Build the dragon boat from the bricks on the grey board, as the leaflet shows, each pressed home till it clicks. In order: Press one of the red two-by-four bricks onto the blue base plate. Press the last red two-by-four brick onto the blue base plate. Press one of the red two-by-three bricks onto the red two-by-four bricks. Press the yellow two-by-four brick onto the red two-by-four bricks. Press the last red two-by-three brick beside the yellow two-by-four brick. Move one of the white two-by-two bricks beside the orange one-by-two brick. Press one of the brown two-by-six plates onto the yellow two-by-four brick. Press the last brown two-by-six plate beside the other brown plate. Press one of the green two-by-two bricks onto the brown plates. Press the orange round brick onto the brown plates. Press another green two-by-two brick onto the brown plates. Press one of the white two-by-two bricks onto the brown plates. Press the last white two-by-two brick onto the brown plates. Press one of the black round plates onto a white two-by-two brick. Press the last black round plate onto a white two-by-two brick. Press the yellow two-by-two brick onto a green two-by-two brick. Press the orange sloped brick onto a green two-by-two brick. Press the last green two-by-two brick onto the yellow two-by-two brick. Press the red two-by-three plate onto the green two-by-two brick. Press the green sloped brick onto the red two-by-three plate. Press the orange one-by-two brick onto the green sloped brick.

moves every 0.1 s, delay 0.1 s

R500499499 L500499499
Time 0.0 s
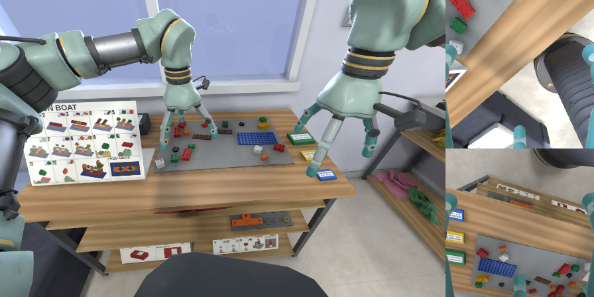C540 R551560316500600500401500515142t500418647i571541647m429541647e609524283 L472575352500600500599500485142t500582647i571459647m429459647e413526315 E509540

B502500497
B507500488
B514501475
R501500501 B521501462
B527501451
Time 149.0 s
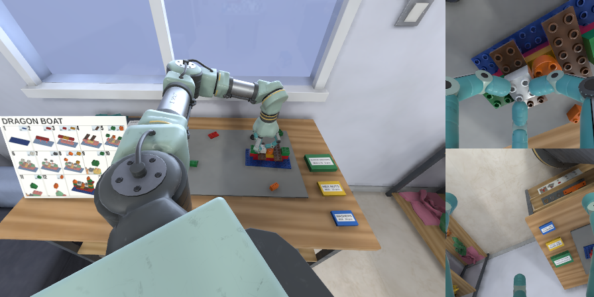C546 R604557243500600500449500586142t500418647i571541647m429541647e615521178 L538633375500600500600500492023t500520632i517490631m483491631e470557365 E559546

L499498499
hold
L500498499i492504496m508504496
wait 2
L500498499t500498498i496502498m504502498
L500497499t500500499i499500500m501500500
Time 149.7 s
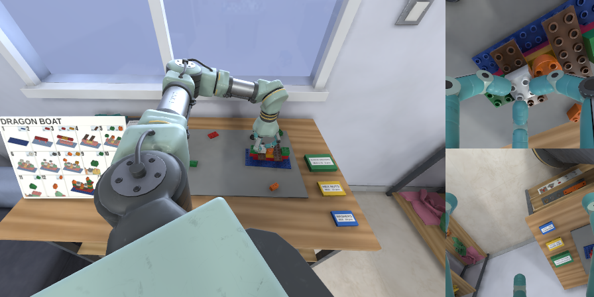C546 R604557243500600500449500586142t500418647i571541647m429541647e615521177 L538633374500600500600500492023t500520632i517491632m483491632e470557364 E559546

Lt500502500i501499500m499499500
L499495499t500503500i503498500m497498500
Re500500501 L497490498t500505501i504498500m496498500e500493500
L494484497t500504500i504498500m495497500
L485484494i503498500
L474487490i502498501
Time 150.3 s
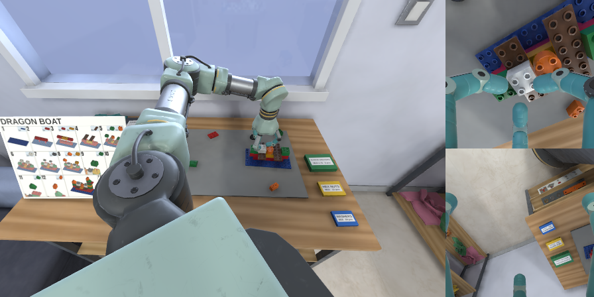C546 R604557243500600500449500586142t500418647i571541647m429541647e615521177 L536629374500600500600500491033t500525633i521488632m479488632e467554364 E559546

L459493485m499499501
L448496481
L440499478
L436500477499499500500
L435501477499496500500
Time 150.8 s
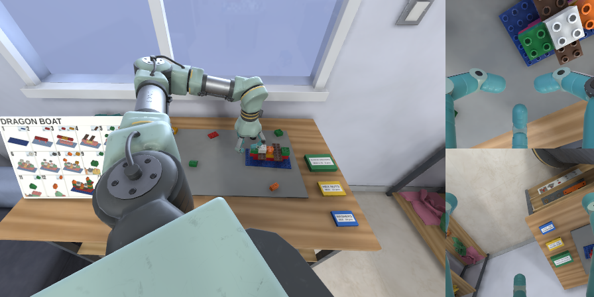C546 R604557243500600500449500586142t500418647i571541647m429541647e615521177 L515628366500600500600500492035t500526632i522487633m478487633e446554360 E559546

L435501477500492500500
L435502477500488501500
L435502476500485501500
L435504476500483501500e443502460
L435505477500483500500e443503454
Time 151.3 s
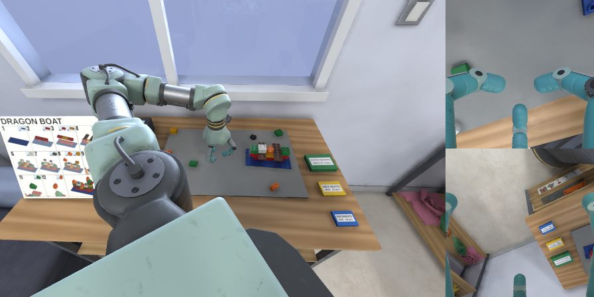C546 R604557243500600500449500586142t500418647i571541647m429541647e615521177 L487629357500600500600500509035t500526632i522487633m478487633e419555346 E559546

L435506477500483500500e447503450
L435507477500484500500e450499446
L436508477500485501500e453497443
L436508477500486501500e457497439
L436508477e462495437
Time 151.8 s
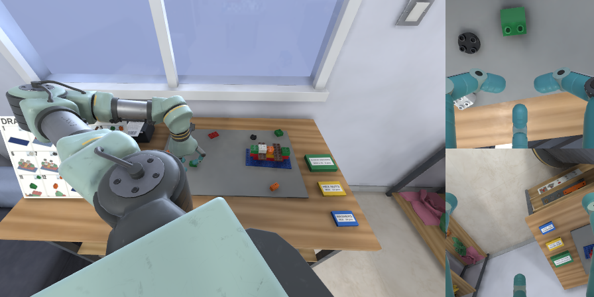C546 R604557243500600500449500586142t500418647i571541647m429541647e615521177 L462633349500600500595500530035t500526632i522487633m478487633e400555327 E559546

L437509478500495500500e468492437
L443510479e476491444
L451510482e483494453
L465515487
L477520491
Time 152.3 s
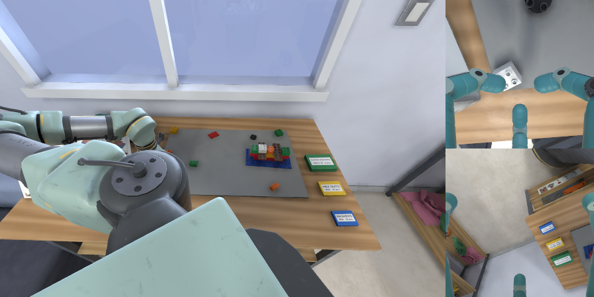C546 R604557243500600500449500586142t500418647i571541647m429541647e616521178 L437638340500600500593500536035t500526632i522487633m478487633e386552299 E559546

L488522496e500503500
L494520498e502499508
L498512499
hold
hold
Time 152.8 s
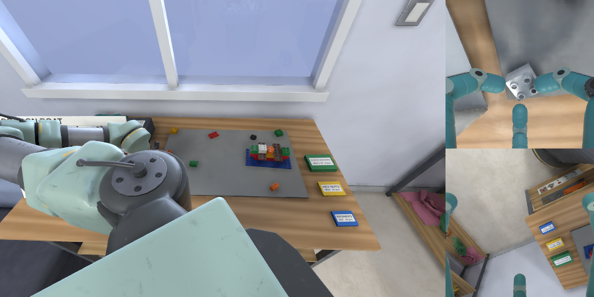C546 R604558243500600500449500586142t500418647i571541647m429541647e616521177 L434646339500600500593500536035t500526632i522487633m478487633e386553299 E559546

hold
hold
L500499499t500495500i496502500m504502500
Li496503500m505503500
Lt500495500i496503500
Lt500497501i496503500m505503500
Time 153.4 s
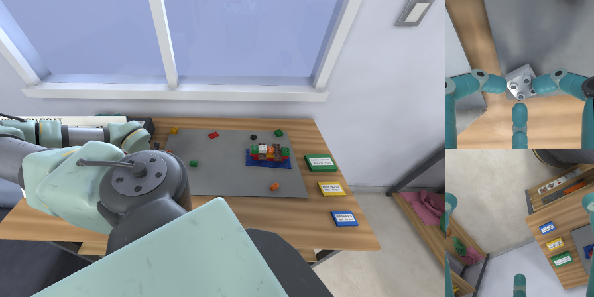C546 R604558243500600500449500586142t500418647i571541647m429541647e616521177 L434646339500600500593500536029t500522632i520488633m480489633e387553299 E559546

Lt500497501i495502500m505503500
Lt500497500i495502500m505503500
Lt500500498i498501498m502501498
Lt500498497i495503496m505503496
L500498499
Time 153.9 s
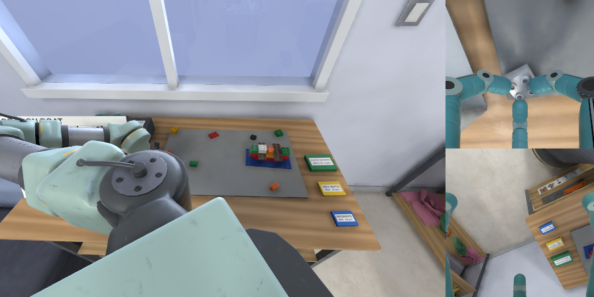C546 R604558243500600500449500586142t500418647i571541647m429541647e616521178 L434646339500600500593500536022t500520633i517491633m484491633e386553299 E559546

L500490499t500497498
L501480499t500496498i494503497m506503497
L505473500i493503496m507503496
L512473502t500495497
L525477506
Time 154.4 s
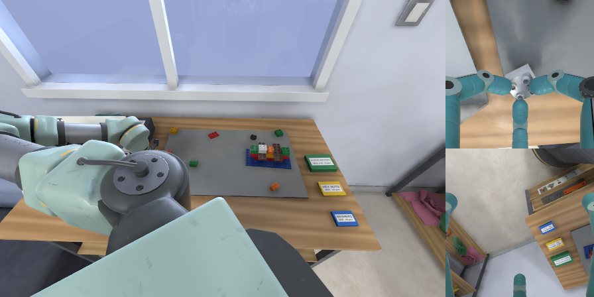C546 R604558243500600500449500586142t500418647i571541647m429541647e616521177 L434641339500600500593500536022t500520633i517491633m484491633e386550298 E559546

L538482510e512504534
L550485513
L558486515
L562486516500502500500
L563487516500504500500e538510563
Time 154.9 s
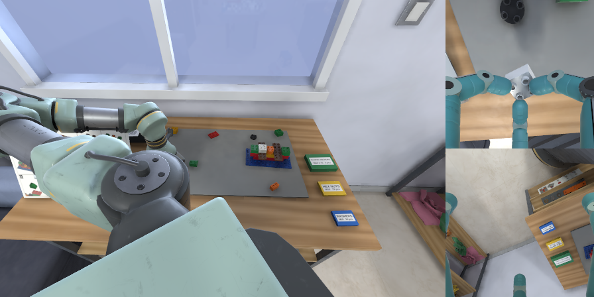C546 R604557243500600500449500586142t500418647i571541647m429541647e615521177 L453632344500600500593500536022t500520632i517491633m484491633e395550318 E559546

L563487516500507500500e544510561
L563487516500511500500i493504495m507504495e548509558
L564488515500513500500e553506556
L564489515500514499500
L564489514501514499500
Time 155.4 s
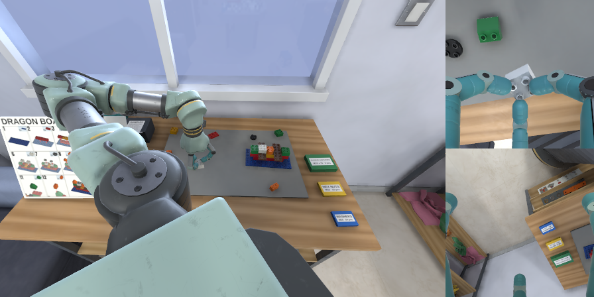C546 R604558243500600500449500586142t500418647i571541647m429541647e615521177 L478628351500600500597501525022t500520632i517491633m484491633e410554338 E559546

L564490514501514499500
L564490513501514500500
L565492513500515500500
L565492513500514500500
L565493512500514500500
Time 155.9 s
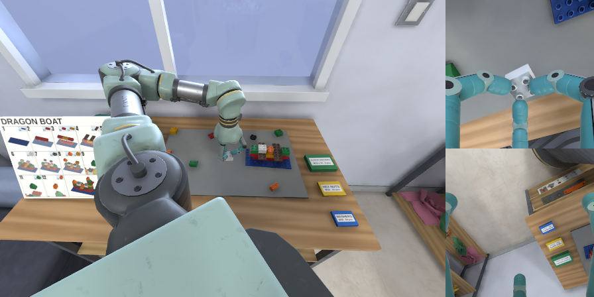C546 R604558243500600500449500586142t500418647i571541647m429541647e615521177 L505625358500600500600500504022t500520632i517491633m484491633e435555356 E559546

L565493511500510499500e567498519
L565494510501507499500
L564496510
L561498509
L555500508
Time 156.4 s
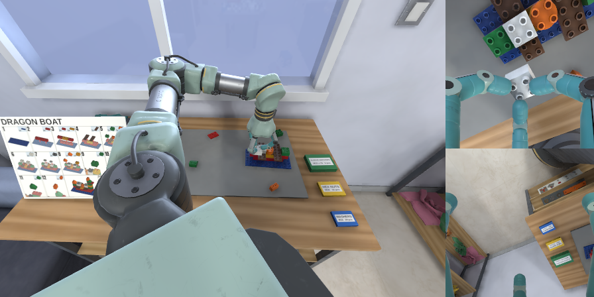C546 R604558243500600500449500586142t500418647i571541647m429541647e615521177 L536623363500600500599500490022t500520632i517491633m484491633e468555364 E559546

L546501506
L532505503
L520508501
L509507500
hold
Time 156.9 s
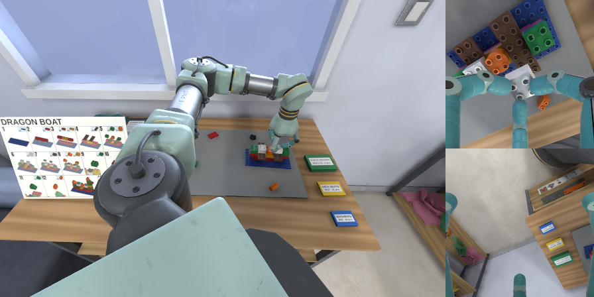C546 R604558243500600500449500586142t500418647i571541647m429541647e615521177 L551625366500600500599500490022t500520632i517491633m484491633e481556364 E559546

hold
hold
L500503499500499501500
L501507500499498501500
L501511500
L500511500499499501500
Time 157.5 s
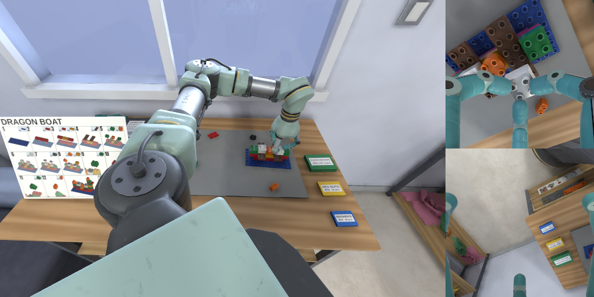C546 R604558243500600500449500586142t500418647i571541647m429541647e615521177 L552628366499600500600501491022t500520632i517491633m484491633e483557364 E559546

L500508503
L501504507
L502501510
L502500511
L501500511i493505495m507505495
